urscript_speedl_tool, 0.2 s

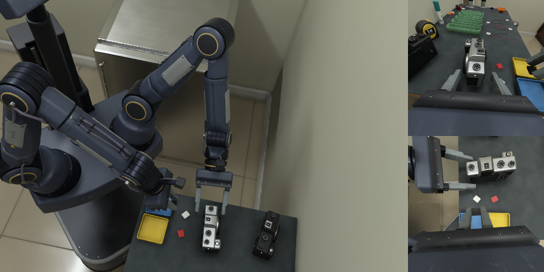R -7 1064 404, 42 91 -5, -12 0 -99, 20. L 108 1107 402, -8 50 -86, -100 0 9, 70. Camera 2012, 7 86 51, 100 -8 0

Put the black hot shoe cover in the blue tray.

speedl(in_tool([-0.152, -0.056, 0.038, -0.03, 0.02, 0.08]), a=5) # right
rq_move(255) # right
speedl(in_tool([0.004, -0.003, -0.042, 0.00, 0.00, 0.00]), a=5) # left
rq_move(92) # left
